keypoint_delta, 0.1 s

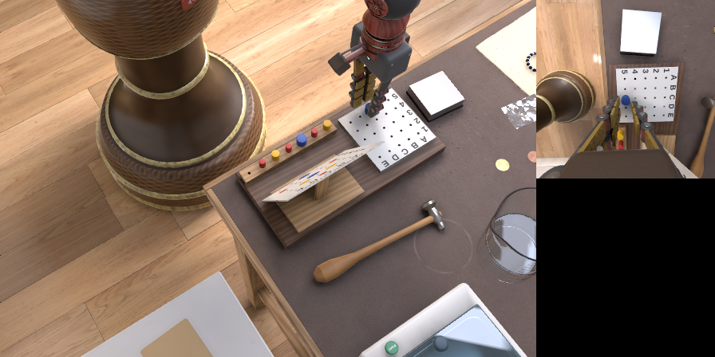R 151 898 595, 0 100 0, 55 0 -83, 22. Camera 970, -3 90 44, 100 3 0

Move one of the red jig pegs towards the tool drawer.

R462489479501501496499501505
